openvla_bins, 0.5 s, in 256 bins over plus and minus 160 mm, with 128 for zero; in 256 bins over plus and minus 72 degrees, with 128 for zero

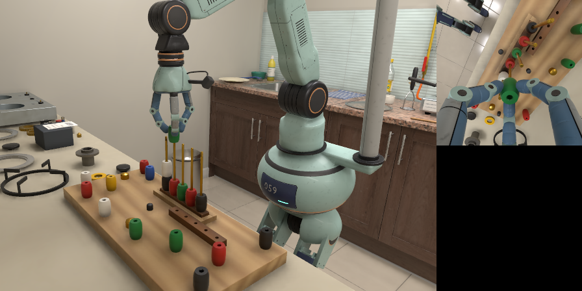R -108 -42 830, 0 95 32, -75 21 -63, 22, tips 0 -18 146, 17 10 146, -17 10 146. Base. Camera 450, 4 -95 -31

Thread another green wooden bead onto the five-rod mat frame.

126 177 144 128 128 128 14 128 128 128 128 128 128 128 128 128 128 128 128
